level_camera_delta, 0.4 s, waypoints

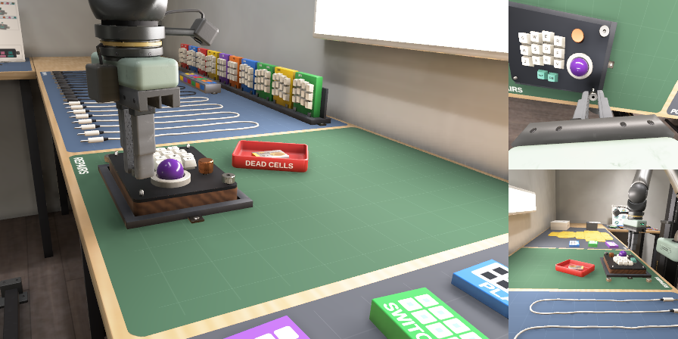R -126 168 478, 1 100 0, 65 0 -76, 15. Base. Camera 235, 1 34 94, 100 -3 0

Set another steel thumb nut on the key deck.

R500517500500500500485 B500500500
